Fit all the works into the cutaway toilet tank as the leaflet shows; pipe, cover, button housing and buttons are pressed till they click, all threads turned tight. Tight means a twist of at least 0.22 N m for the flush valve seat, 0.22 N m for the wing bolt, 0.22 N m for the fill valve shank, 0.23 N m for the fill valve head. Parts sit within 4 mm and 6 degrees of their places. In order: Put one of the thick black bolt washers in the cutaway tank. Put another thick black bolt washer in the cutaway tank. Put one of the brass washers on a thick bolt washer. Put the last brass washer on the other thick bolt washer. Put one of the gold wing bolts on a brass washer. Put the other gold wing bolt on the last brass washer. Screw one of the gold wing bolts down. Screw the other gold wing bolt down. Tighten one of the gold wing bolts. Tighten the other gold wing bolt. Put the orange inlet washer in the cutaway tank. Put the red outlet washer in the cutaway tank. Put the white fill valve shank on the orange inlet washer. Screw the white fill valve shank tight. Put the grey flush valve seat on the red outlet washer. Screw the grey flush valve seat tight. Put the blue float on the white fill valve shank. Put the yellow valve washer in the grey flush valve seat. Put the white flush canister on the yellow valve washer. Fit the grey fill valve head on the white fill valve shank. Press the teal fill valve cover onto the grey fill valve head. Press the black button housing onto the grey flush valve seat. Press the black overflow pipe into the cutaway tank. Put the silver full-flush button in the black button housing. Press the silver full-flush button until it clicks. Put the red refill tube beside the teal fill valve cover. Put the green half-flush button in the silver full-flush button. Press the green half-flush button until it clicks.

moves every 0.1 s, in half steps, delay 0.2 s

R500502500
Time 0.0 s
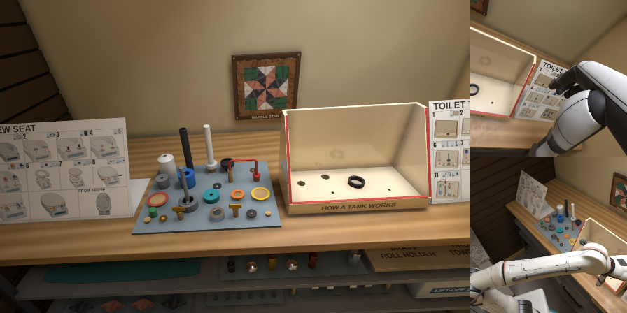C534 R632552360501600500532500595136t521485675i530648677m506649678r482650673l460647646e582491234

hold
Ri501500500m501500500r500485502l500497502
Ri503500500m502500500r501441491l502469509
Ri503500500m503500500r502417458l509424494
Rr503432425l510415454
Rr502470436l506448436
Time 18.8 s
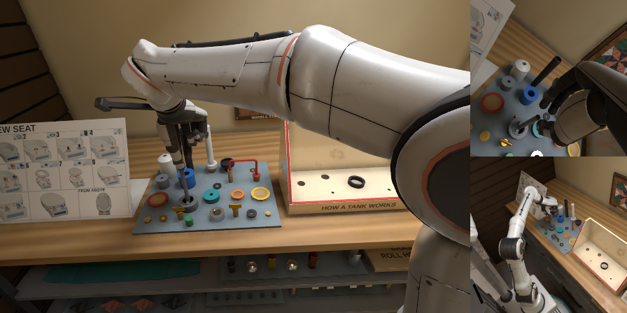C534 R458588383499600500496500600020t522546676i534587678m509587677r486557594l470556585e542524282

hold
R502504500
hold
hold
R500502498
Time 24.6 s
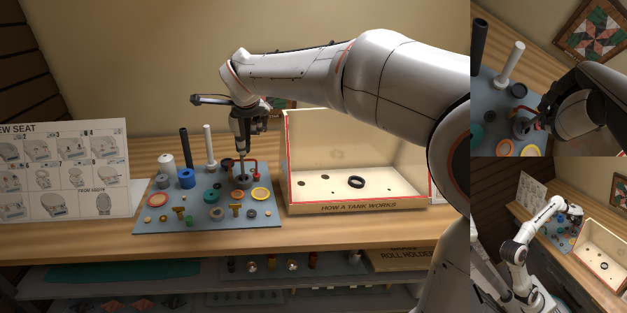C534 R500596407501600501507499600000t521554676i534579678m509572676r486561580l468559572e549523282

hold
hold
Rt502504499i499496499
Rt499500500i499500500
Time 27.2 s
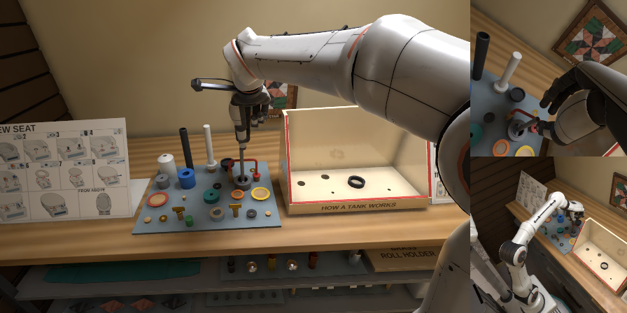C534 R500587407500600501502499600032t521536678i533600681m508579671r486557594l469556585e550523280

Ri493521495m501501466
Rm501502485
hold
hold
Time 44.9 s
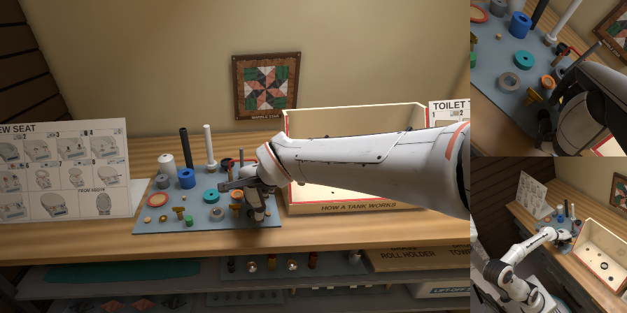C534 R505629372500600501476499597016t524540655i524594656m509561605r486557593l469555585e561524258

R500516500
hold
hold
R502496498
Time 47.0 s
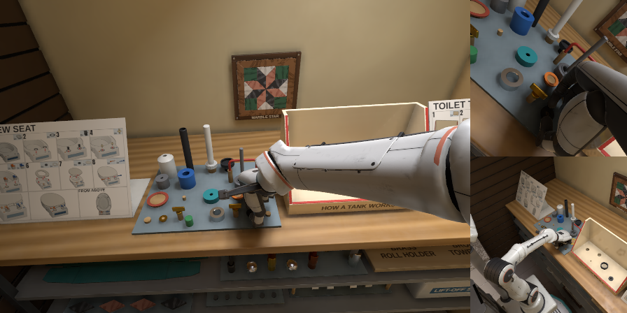C534 R505631372500600501476499597009t524544654i525587657m509562599r486557588l470556580e561523258

R502502500m500500496r500501496l500501497
R502496500
R500488500m500501497r499502498l500501498
R500480500500498498500
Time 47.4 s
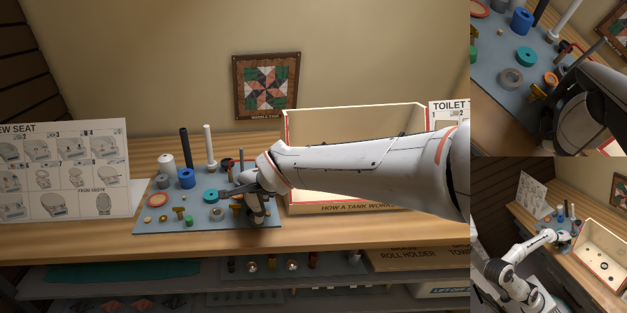C534 R505630372500600501476499597009t524544655i525587656m509562593r486558583l469558576e561524257

R502474498500496498500t500502499i500498500m500501500
R510458497500490500500m500500503r500500501l501499501
R522444494498484500500r500499502l501499502
R538440493498480500500m500500503r500499503l501499503
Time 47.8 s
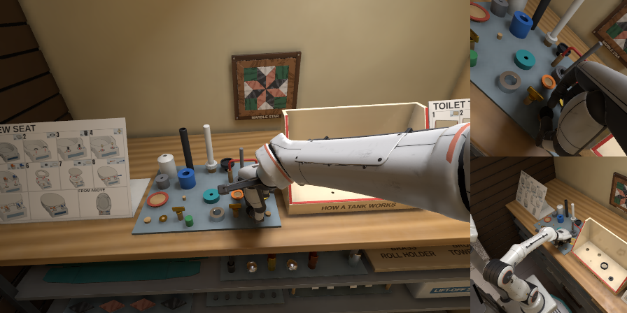C534 R505625372501600501474499597009t524544655i525587657m509563592r485560582l469559574e563524254

R549448490498476500500m500500502
R557456489500474500500t501504499i501496499
R561464491500472500500i501496498m500500499r500501499l501500499
R564472493498472500500t501505498i501495498r500501498
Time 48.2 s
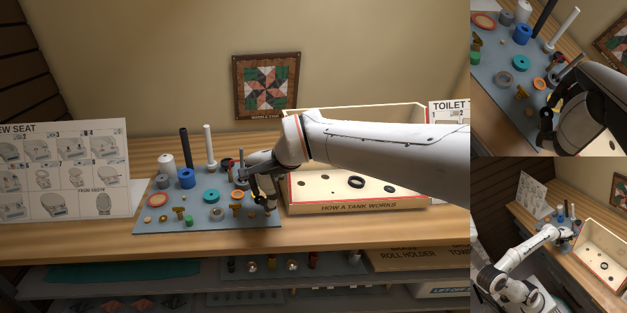C534 R514613370500600501459500591009t524544655i525587657m509562596r486559585l469558577e562527244

R568478496498472500500m500500497r500501497l500501498
R572484502498470500500l500501498
R577488510498468500500m500501498
R580494517498466500500r500501499
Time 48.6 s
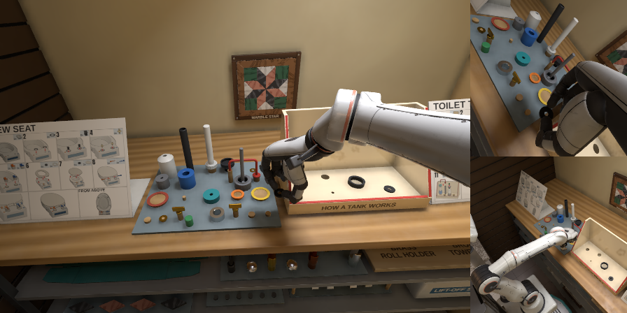C534 R528607368500600501440499580009t524544655i525587657m509563593r486559583l469558576e554527243

R580500525498464498500
R579508534498466498500
R580516542498466498500
R578526546498464498500
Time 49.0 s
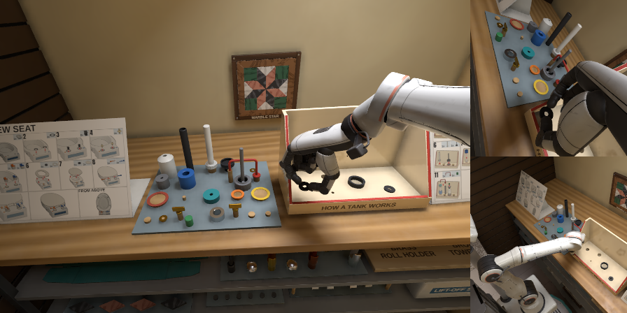C534 R544605372500600502422499562009t524544655i525587657m509563592r486560582l469559575e551523259

R572540548498466498500
R566556549498468498500
R554564542498472498500
R536558527498480498500
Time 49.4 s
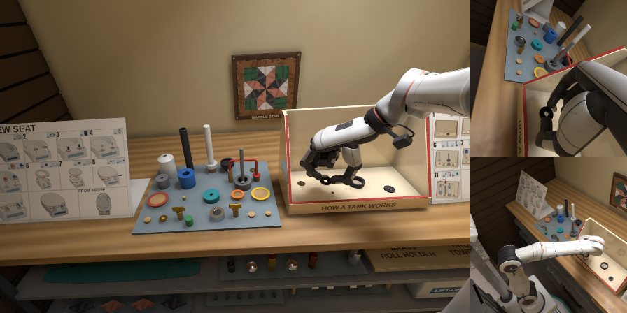C534 R560611382499600501408499540009t524544655i525587657m509563592r486560582l469559575e559523283

R521542514500488498500
hold
hold
hold
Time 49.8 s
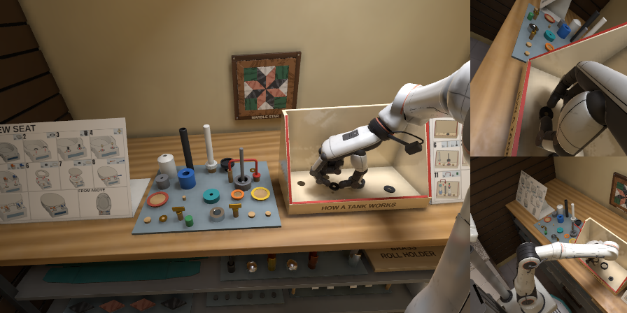C534 R567621388500600500404500527009t524544655i525587657m509563592r486560582l469559575e564526293

hold
hold
R498516500
R498528500
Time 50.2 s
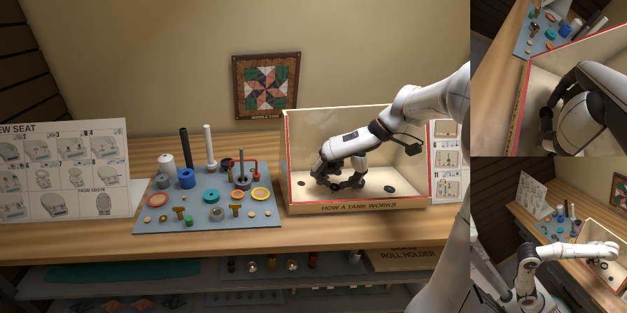C534 R567621387500600500404500527009t524544655i525587657m509563592r486560582l469559575e563525293

R498528500
R500518500
R500510500
hold
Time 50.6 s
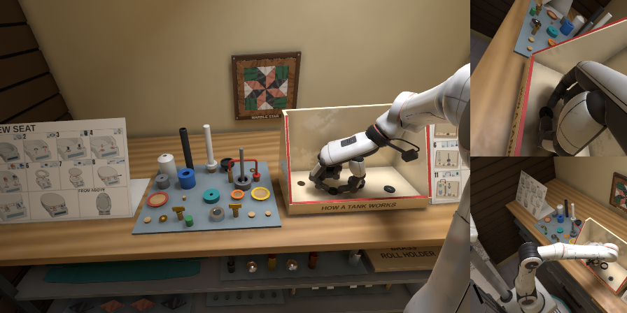C534 R567626388500600500404500527009t524544655i525587657m509563592r486560582l469559575e564526294

hold
Rt500504499i500497499
Rt500501500i500499500
Rt500499500i500501500
Rt500498500
Rt500497500i500503500
Ri499504500m500499505r500498504l501498503
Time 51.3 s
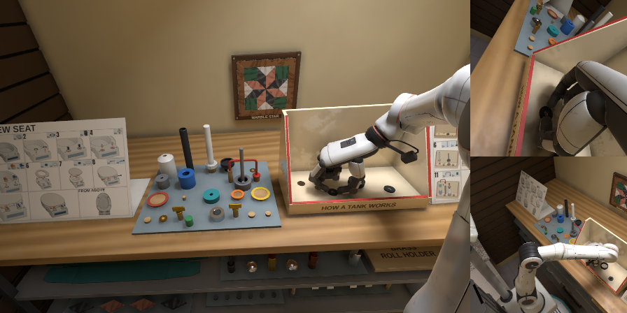C534 R567626388500600500404500527010t524544655i525587657m509563592r486560582l469559575e564526294

Rt500499500m500499508r500498506l501498505
Rm500499507r500498506l500498505
R500500500
R498486498
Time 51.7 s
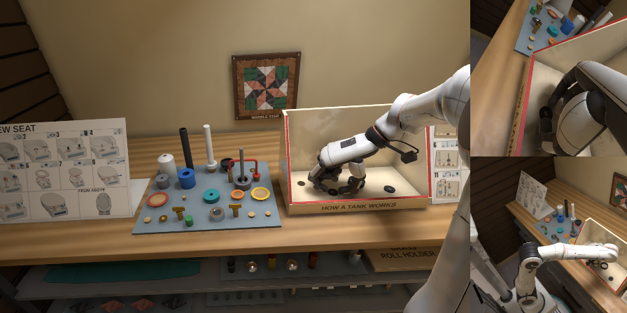C534 R567626388500600500404500527014t524541655i524591657m509562599r486558588l469556579e564526294

R491470493t500502499i500499499m499500506r500499505l501499505
R474458476t500504499i500497499m500500504r500500503l501500503
R454456458t500502500i500498500m500500504r500500504l501500503
R437456447500502500500t500502499i500498499m500500501r500500501l501500500
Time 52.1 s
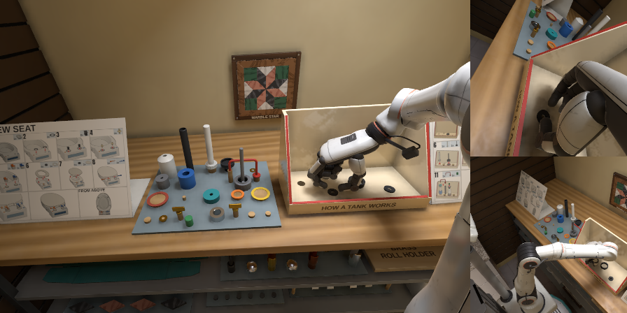C534 R564620386500600500404500527011t524543654i525590656m509562604r486557592l470555584e562525290

R427458444500504500500t500503499i500497499m500500496r500501496l501501497
R419462444498510500500t500500501i500499500m500500501r500500501l500500501
R414466449498516502500t500499501i500500501
R408474457500522502500r500500503
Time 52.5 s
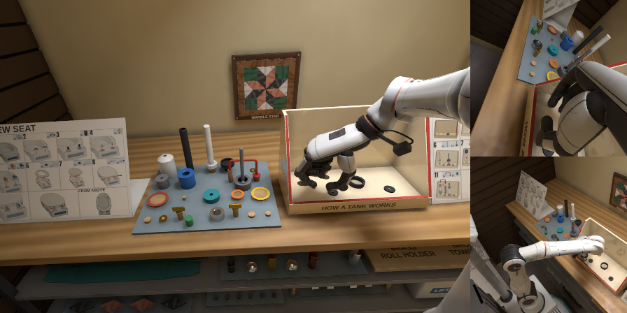C534 R549611374501600501405501531007t524546654i525588656m509561603r486558591l470556582e555522272

R403480466500524502500
R398490476498526502500
R395498487498528502500
R393506497500528502500
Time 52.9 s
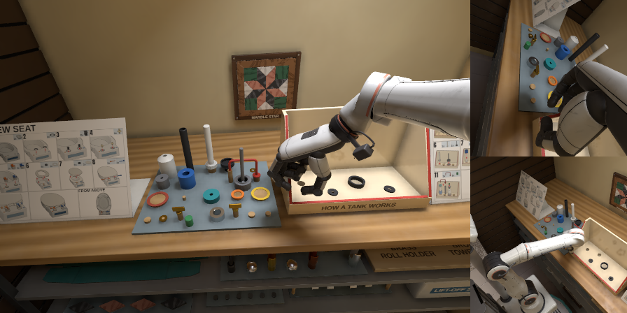C534 R528606367501600500412501547009t524544655i525589657m509561606r486558594l470555585e554524255

R392510503502528502500
R394512507502526504500
R392512507502524504500
R394512505502518502500
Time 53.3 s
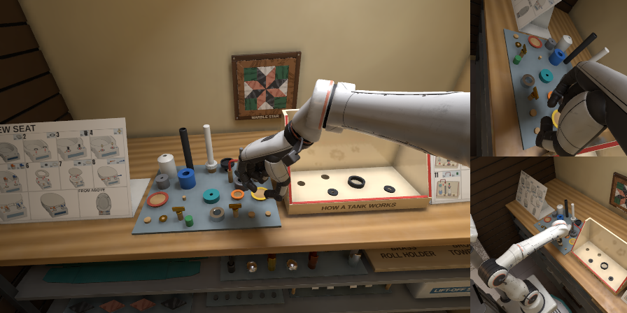C534 R505608367502600499423502564009t524544655i525589657m509561606r486558594l470555585e559524253

R392510501504512502500
R394508501504506504500
R392508501502502504500
R392512503
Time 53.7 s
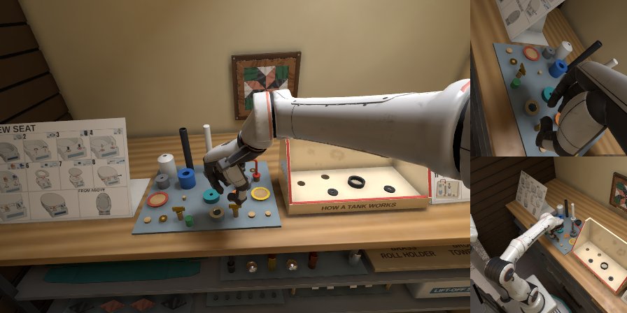C534 R482609368502600500430501572009t524544655i525589657m509561606r486558594l470555585e560523261

R394516503
R396522505
R396528507
R400540506
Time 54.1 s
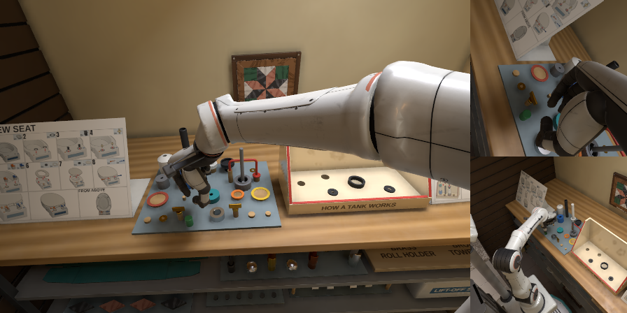C534 R460612368502600500430501572009t524544655i525589657m509561606r486558594l470555585e552522274

R414548505
R442554505
R470548504
R490532503
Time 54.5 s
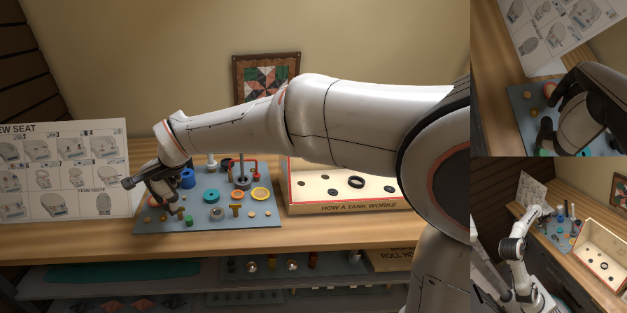C534 R442621369502600500430501572009t524544655i525589657m509561606r486558594l470555585e540524284

hold
hold
hold
hold
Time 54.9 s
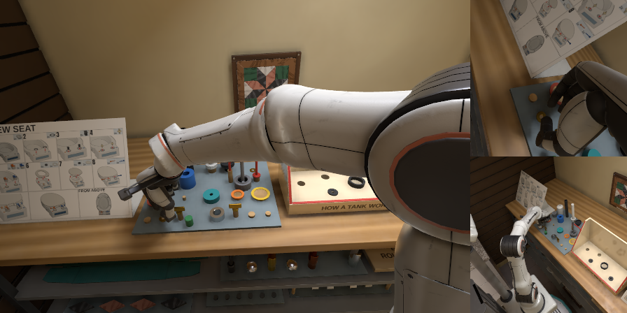C534 R440625370500600500430500572009t524544655i525589657m509561606r486558594l470555585e539525285

R500518500t500498500i499502500
R500532500t500497500i499503500
R500536498
R502530498
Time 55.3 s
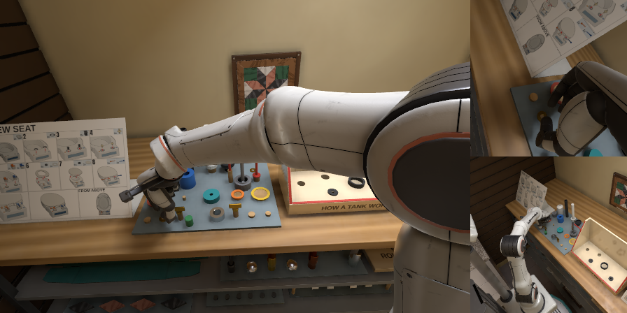C534 R440628370500600500430500572011t524543655i524590657m509561606r486558594l470555585e538525286

R502522500
R500514500
R500506500
Ri500501500
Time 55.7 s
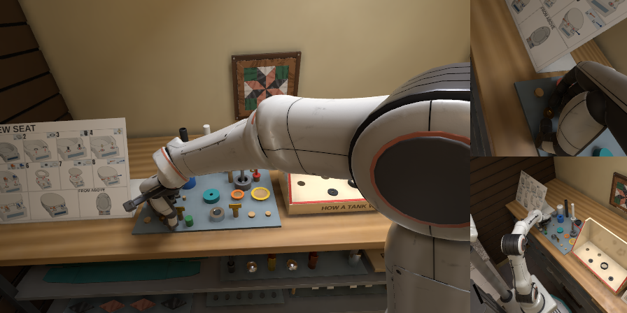C534 R440632370500600500430500572013t524542655i524591656m509561606r486558594l470555585e536526287

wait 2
R502496500
R502488498
R500488500
hold
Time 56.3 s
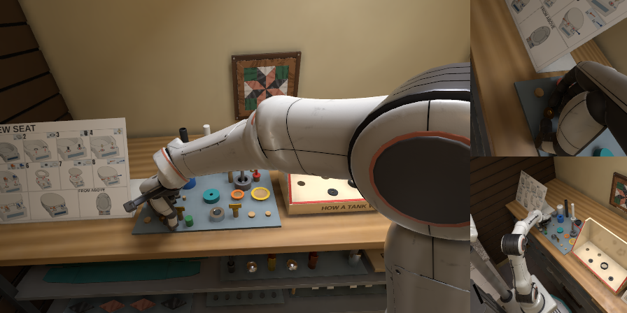C534 R440632370500600500430500572014t524541655i525592656m509561606r486558594l470555585e537525286

hold
hold
Rt500505500i500495500
hold
Ri500495500
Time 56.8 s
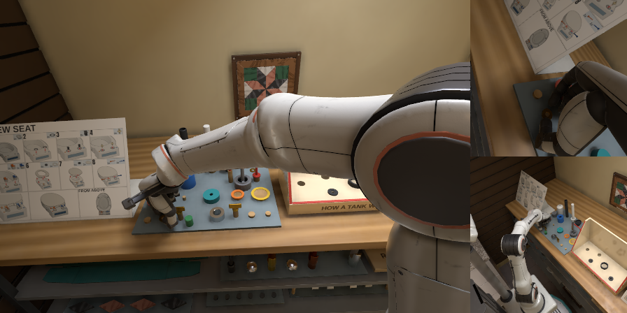C534 R440631370500600500430500572012t524542655i525591656m509561606r486558594l470555585e537525286

Rt500502500i501495500
Rt500502500i501495500
Rt500502500i501495500
Rt500499499i500499499
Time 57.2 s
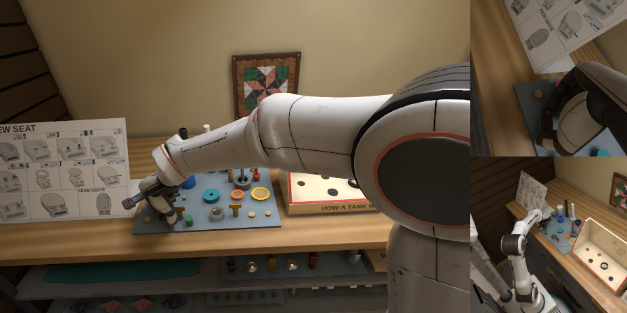C534 R440631370500600500430500572005t524547655i526585657m509561606r486558594l470555585e537525286

Rt500502498i500497498m500500497r500500497l501500497
Rt501503498m500499495r500500496l501501496
Rt501505499i501496499r500500496
Rm500500495r499500496l501501496
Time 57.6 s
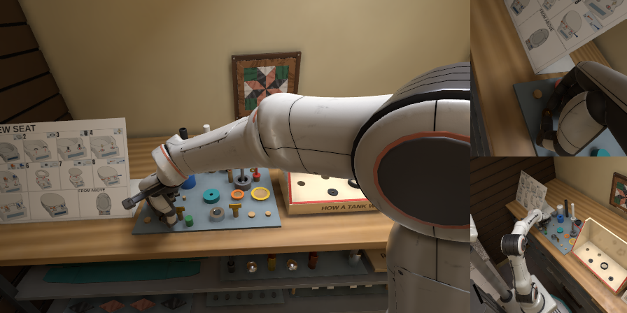C534 R440631370500600500430500572005t524546654i525584656m509561603r486558591l470556582e537525286

Rm500500495r499500496
Ri500496498m500500495r500500496l500501497
R502498498t500504498m500500496r500501496l500501497
R502490498
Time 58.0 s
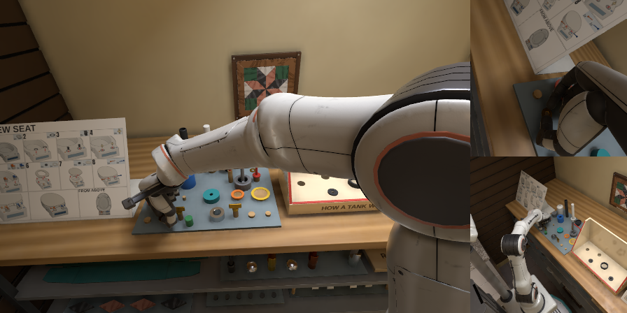C534 R440631370500600500430500572005t525546655i526584657m509561596r486557587l470557578e537525286

R502480500t500504498m500501497r500501497l500501497
R502474500
R510462499500506500500m500502498r499502498
R524440500500512500500
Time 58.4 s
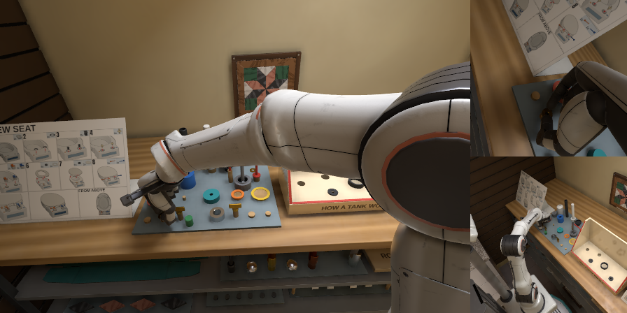C534 R440627369500600500430500572004t524547655i525583657m509562593r486558583l469558575e538525285

R548428500500518500500
R574436502500522500500
R594450500500524498500
R602464500500526498500
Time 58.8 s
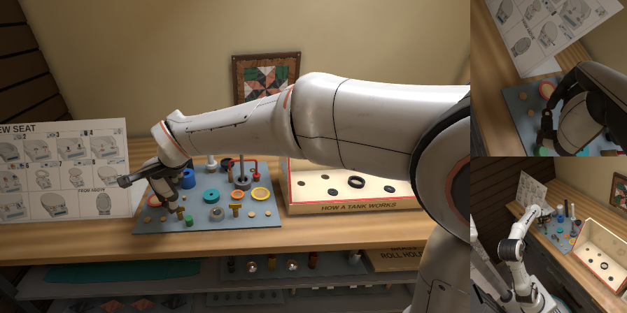C534 R450613370499600501440499580005t524547655i525583657m509563592r485560582l469558574e547523278

R608474501500528498500
R612480501500530498500
R610486501498532496500
R610488501498532496500
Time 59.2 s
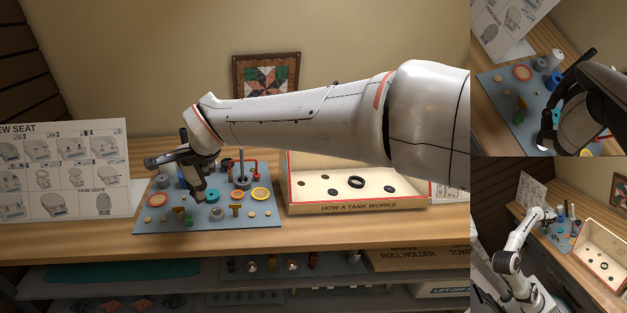C534 R472606370499600501458498591005t524547655i525583657m509563592r485560582l469558574e559523265

R610488501500532496500
R612486501500534496500
R610484501500536494500
R608484501500536494500
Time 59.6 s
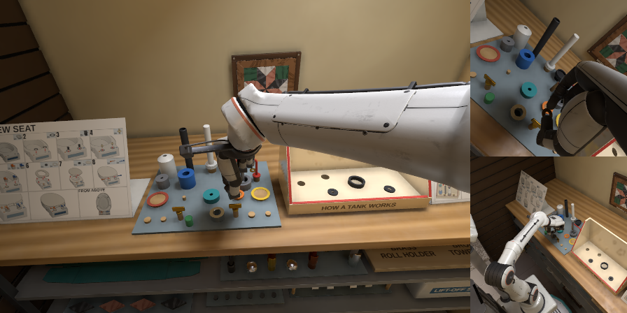C534 R496603370499600501481499598005t524547655i525583657m509563592r485560582l469558574e566525254

R611482503500536496500
R611484505498538496500
R611488509498538496500
R610500515500538496500
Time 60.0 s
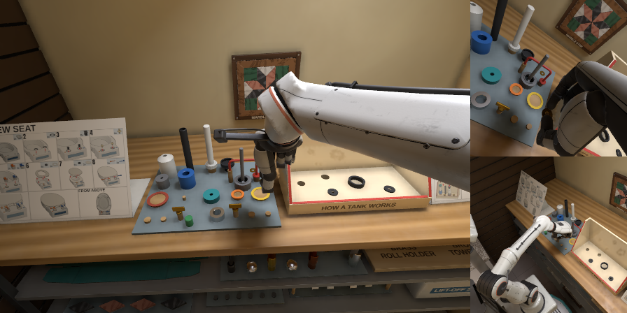C534 R519598370499600501508499600005t524547655i525583657m509563592r485560582l469558574e568527244

R608512519500536496500
R606522523500536494500
R606528525500536494500
R606532525500536496500
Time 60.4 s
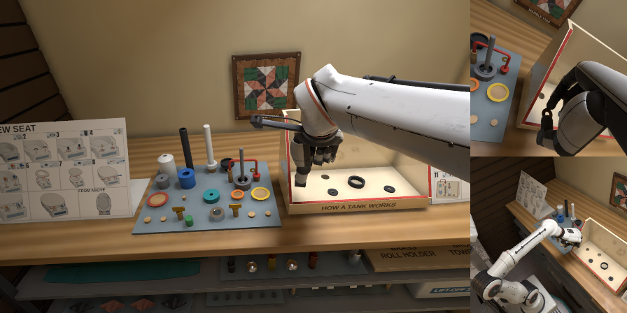C534 R542599374499600501534500594005t524547655i525583657m509563592r485560582l469558574e562528241

R606532523500536496500
R606532523500534496500
R606530523500532496500
R606530523500532496500
